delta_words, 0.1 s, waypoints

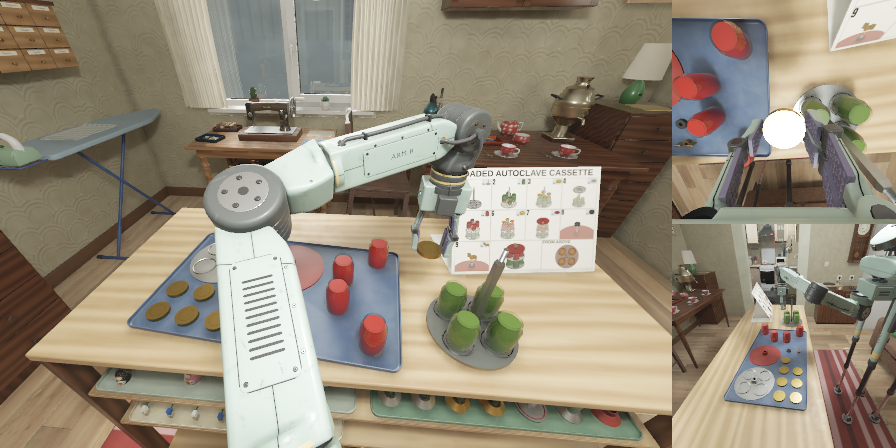R 206 366 455, -1 100 -1, 99 1 -16, 52. Base. Camera 559, 0 57 82, 100 0 0

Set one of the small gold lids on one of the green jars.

R right 57 up 2 away 2 tipaway 1 close 9 B500500500
